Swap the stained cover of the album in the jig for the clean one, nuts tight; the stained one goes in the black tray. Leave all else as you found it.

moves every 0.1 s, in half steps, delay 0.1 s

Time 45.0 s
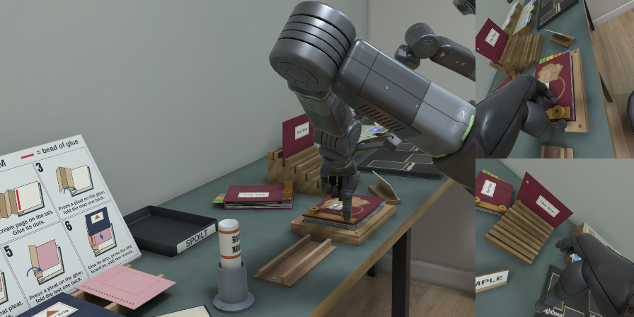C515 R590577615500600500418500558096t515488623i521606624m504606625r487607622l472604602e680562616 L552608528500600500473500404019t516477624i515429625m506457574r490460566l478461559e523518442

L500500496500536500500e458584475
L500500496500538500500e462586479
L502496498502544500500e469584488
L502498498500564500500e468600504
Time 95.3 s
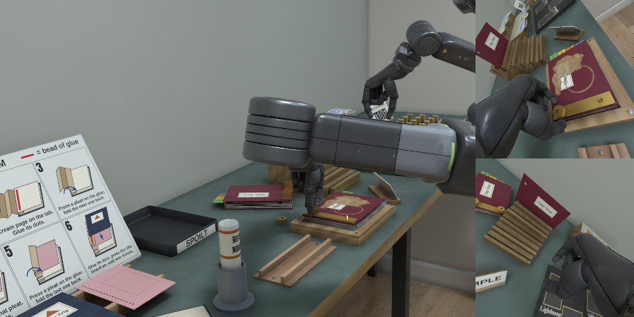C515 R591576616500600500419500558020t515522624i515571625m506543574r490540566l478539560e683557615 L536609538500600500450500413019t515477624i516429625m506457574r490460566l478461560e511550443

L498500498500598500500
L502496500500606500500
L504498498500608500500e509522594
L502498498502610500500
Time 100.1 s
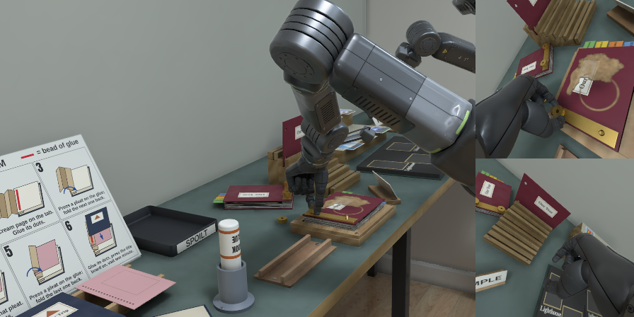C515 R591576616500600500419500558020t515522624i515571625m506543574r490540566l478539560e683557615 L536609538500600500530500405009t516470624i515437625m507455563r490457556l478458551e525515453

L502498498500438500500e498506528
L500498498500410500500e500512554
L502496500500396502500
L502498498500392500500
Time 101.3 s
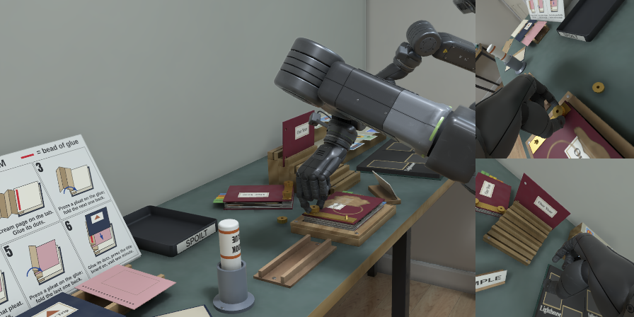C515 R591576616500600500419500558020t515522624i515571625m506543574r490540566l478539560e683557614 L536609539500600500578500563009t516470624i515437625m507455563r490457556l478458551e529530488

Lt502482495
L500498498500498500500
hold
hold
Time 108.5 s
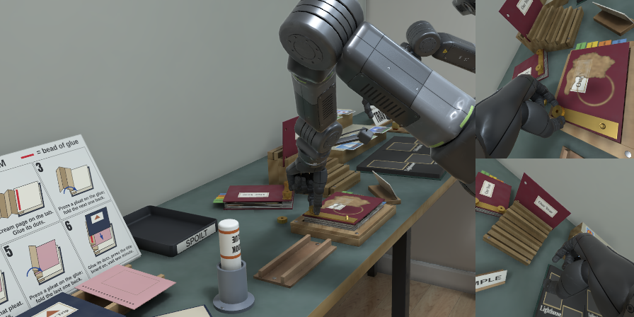C515 R591576616500600500419500558020t515522624i515571625m506543574r490540566l478539560e683557615 L536609539500600500515500401010t516471624i515436625m506455563r490457556l478459551e529509455

L500498498500476500500l500500501
L500498498500476500500t501494498m500501501r500501501
L502498498500460500500t500495498i500506498m500501502r500500501
L500498498500428500500t500496499i500505499r500500502l501501501
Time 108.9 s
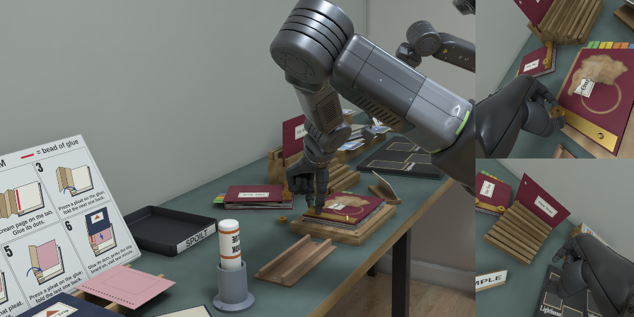C515 R591576616500600500419500558020t515522624i515571625m506543574r490540566l478539560e683557614 L536609538500600500539500408010t516471624i515436626m506456564r490458557l478459552e525515454

L500498498500402500500m500500502l501501502e501516562
L500498498500394502500t500492498i501508498l501500501
L500498498500392502500t501489497i502510497m500499499r499500499l500499499
L500498498500390500500m500499498r499500498e512528587
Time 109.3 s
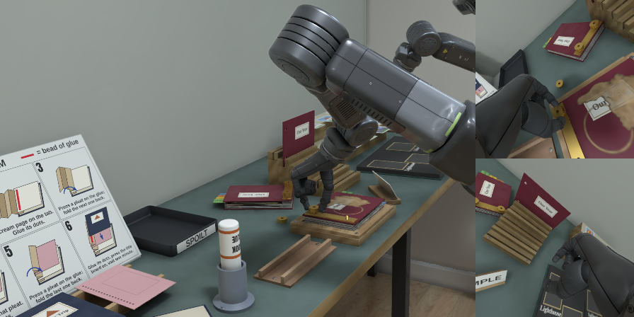C515 R591576616500600500419500558020t515522624i515571625m506543574r490540566l478539560e683557614 L536609539500600500592500460010t515471624i515437625m507456566r490458558l479459553e528517470

L500498498500390500500t502487497i502511497r500499498l500499498e489568575
L500498496500392500500t502486496i501513496m500500498e491574569
L502498496498400498500t502486496r500499499
L502498496498416498500e521510547
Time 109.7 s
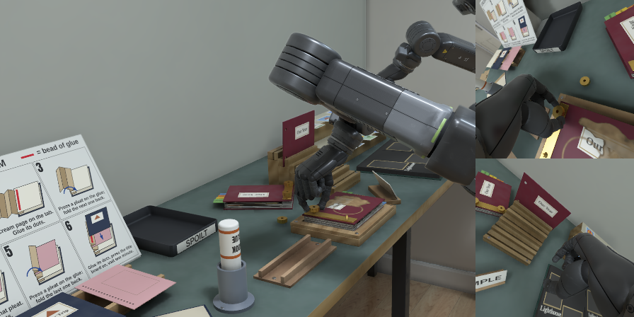C515 R591576616500600500419500558020t515522624i515571625m506543574r490540566l478539560e683557615 L536608539500600500593500537009t515470624i515437625m507455563r490457556l478458551e527529484

L502498498500436500500t502488497i502512497
L502498498500460502500i502511497
L500498496500478500500t501491498i501509497
Lt500496499i500505498m500500501
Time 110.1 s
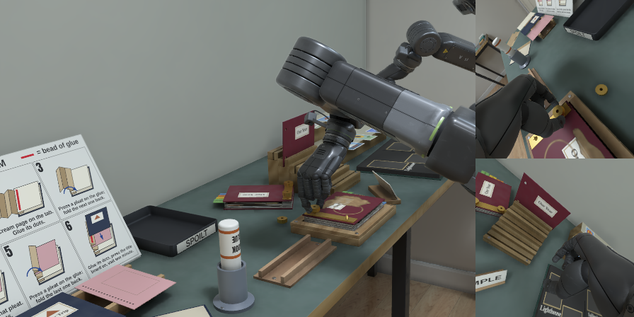C515 R591576616500600500419500558020t515522624i515571625m506543574r490540566l478539560e683557614 L536608539500600500574500567009t516470624i515437626m507455563r490457556l478458551e530530489

L500498498m500500502r500501502l501501501
Lm500501503l501501502
Lt501492498i501508498r500501502
Lt500496499i500504499m500500501r500500501
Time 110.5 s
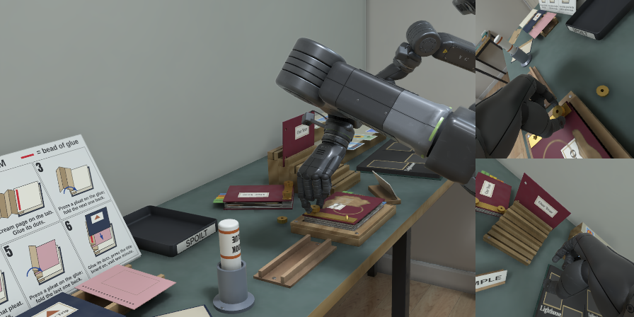C515 R591576616500600500419500558020t515522624i515571625m506543574r490540566l478539560e683557614 L536608539500600500574500567010t516471624i515436625m507456565r490458558l479459553e530530489

L500498496500502500500t500499500i500501500m500499499r500499499l500499499
L500498496500508500500t500501500i500499500
L500498498500516500500t500502500i500498500
L500498498500530500500t500502500i500498500m500500499
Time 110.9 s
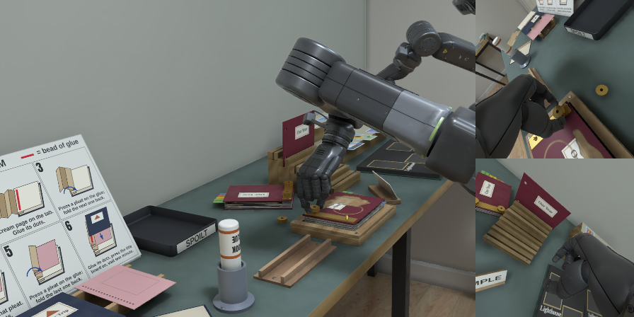C515 R591576616500600500419500558020t515522624i515571625m506543574r490540566l478539560e683557614 L536608539500600500577500564012t516472624i515435625m507455564r490457558l478458552e529530489

L500498498500552500500t500503500i500497500
L500498496500574500500t500504500i500496500m500500502r500502502l500501501e489480465
L502498496502594500500m500500506r500502503l501502505
L502498498502606500500i500498500r500501502
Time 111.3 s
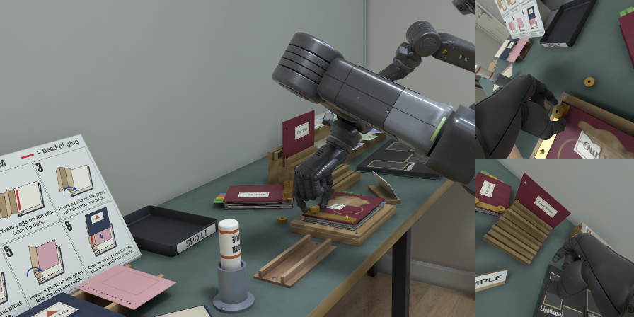C515 R591576616500600500419500558020t515522624i515571625m506543574r490540566l478539560e683556614 L536609539500600500599500514018t516476624i515430625m507456567r490459559l479459554e526526480

L500498498500608500500i500499500m499500506r500502504l500500503e468494416
L500498498500608500500m499500502l500500502
L502498496500610500500m500500502r500502503e468510396
L500498496502608500500m500500502r500500502
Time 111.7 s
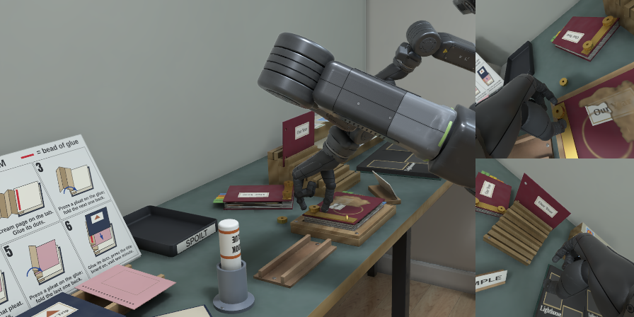C515 R591576616500600500419500558020t515522624i515571625m506543574r490540566l478539560e683557614 L536609538500600499578499437019t516477624i515429625m506456571r490461563l479460558e519527460

L500498498502602500500l500500501e484514413
L500498498500592498500m500500502r500499501e500494444
L500498498500576498500r500499501l500501501
L498498500502562500500r500499501e503494480
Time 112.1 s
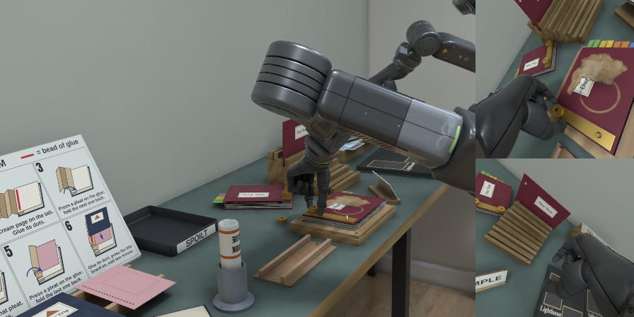C515 R591576616500600500419500558020t515522624i515571625m506543574r490540566l478539560e683557614 L536609538500600499519499402019t516477624i515429625m506456574r490460565l478460559e518527447

L496498500502556500500m500500501e495510484
L498496498502554500500e480548479
Re498502500 L500498498500558500500e468590476
L500500496500564500500e467608484
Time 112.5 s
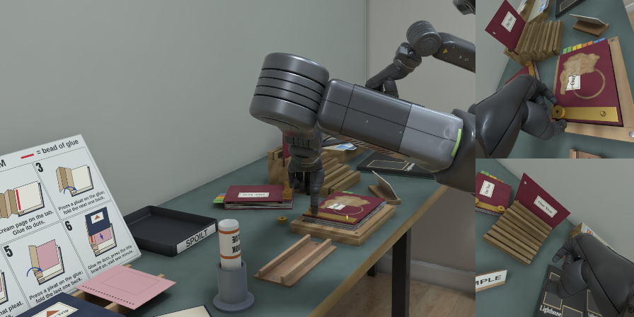C515 R591576616500600500419500558020t515522624i515571625m506543574r490540566l478539560e683557615 L536609539500600500478500403019t516477624i515429625m506456574r490460566l478461559e514537443

L500498496500566500500e476602502
L500498498500580500500e484602525
L500498498500598500500e492588555
L502502498502608500500
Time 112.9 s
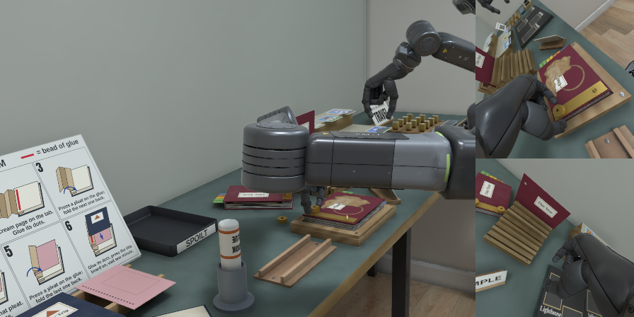C515 R591576616500600500419500558020t515522624i515571625m506543574r490540566l478539560e683556614 L535609538500600499427500432019t516477624i515429625m506456574r490460566l478461559e510558448

L502500500502612500500
L502496500500598502500e511506589
L502496498500582502500
L500496498500556502500
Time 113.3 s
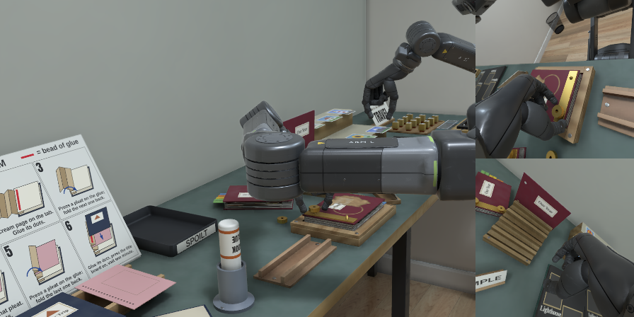C515 R591576616500600500419500558020t515522624i515571625m506543574r490540566l478539560e683557615 L536609539500600500400500498019t516477624i515429625m506456574r490460566l478461559e512562465

L500498498500534500500t500499500i500501500e511488535
L500500496500516500500t500495500i500505500
L500498496500502502500
L500500498498490502500t500496500i500505500
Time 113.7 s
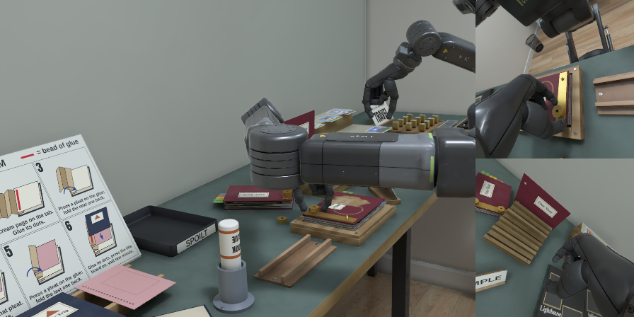C515 R591576616500600500419500558020t515522624i515571625m506543574r490540566l478539560e683557614 L536609538500600500401500514014t516473624i515433626m506456574r490460566l478461559e513561469

L500498498500482500500
L500498498500464500500t500488497i501513497m500500498r500500499e492496469
L500498498500442500500t502473490i504527489m500500497r500500497l501500498
L500498496500418500500t504465484i507534483m500500497e487490427
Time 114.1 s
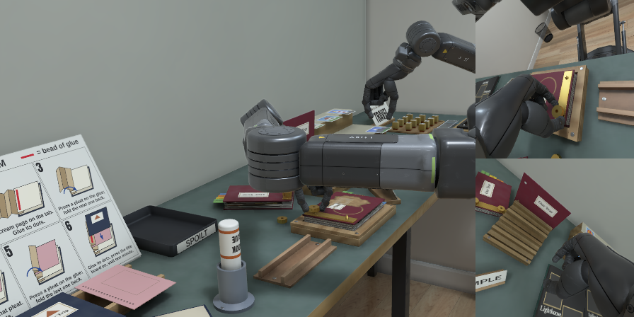C515 R591576616500600500419500558020t515522624i515571625m506543574r490540566l478539560e683557614 L536609539500600500401500487008t516470624i515437625m506456573r490460564l479461559e512560463

L500498496500400500500t503470487i506530486m500500497r500500497l501499497
L500496496502396502500t502472489i505528488m500500497r500500497
L502496498502404502500t502476491i505525490m500500497l500500498e501460430
L502496498502412500500t501480493i503521492m500500497r500500497l500500498e506444449
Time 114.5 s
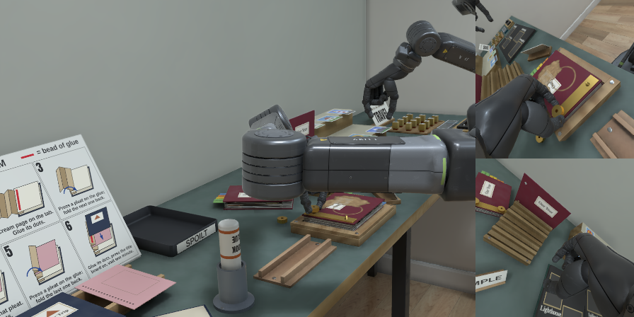C515 R591576616500600500419500558020t515522624i515571625m506543574r490540566l478539560e683557614 L536609538499600499436499424007t514469624i520437626m506456569r490460561l479460555e510555445

L502496498502422500500t504484495i498517494m500500497l500500498
L500498498502428500500t508485496m500500497r500499497l500499498
L500498498500432500500t507486496i500514495m500500497l500499498e510452493
L502498498500432498500t503489497i500511496m500500497l500499498e506468502
